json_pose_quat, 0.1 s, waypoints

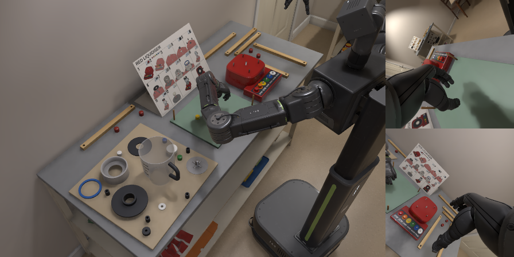R 449 -154 1286, 0 0 -100, 94 35 0, 81, tips 13 -10 103, 18 89 104, 3 90 105, -11 90 102, -24 88 86. L 488 229 943, 20 -3 -98, 13 99 -1, 33, tips 12 -16 104, 20 -62 105, 5 -63 106, -8 -34 55, -18 -33 50. Base. Camera -378 1042 2051, 54 -40 -74, -61 -79 -1
{"right": {"position": [0.449, -0.154, 1.286], "rotation": [0.000, -0.571, -0.821, 0.000], "gripper": 0.081, "thumb": [0.013, -0.010, 0.103], "index": [0.018, 0.089, 0.104], "middle": [0.003, 0.090, 0.105], "ring": [-0.011, 0.090, 0.102], "little": [-0.024, 0.088, 0.086]}, "left": {"position": [0.488, 0.229, 0.943], "rotation": [0.104, 0.067, 0.992, -0.010], "gripper": 0.033, "thumb": [0.012, -0.016, 0.104], "index": [0.020, -0.062, 0.105], "middle": [0.005, -0.063, 0.106], "ring": [-0.008, -0.034, 0.055], "little": [-0.018, -0.033, 0.050]}, "base": [0.000, 0.000, 0.000]}

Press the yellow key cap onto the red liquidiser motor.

{"right": {"rotation": [0.002, -0.572, -0.820, -0.002]}, "left": {"position": [0.524, 0.324, 0.910], "rotation": [0.104, 0.072, 0.992, -0.009], "middle": [0.005, -0.062, 0.105], "ring": [-0.008, -0.034, 0.054]}, "base": [0.001, -0.001, 0.001]}
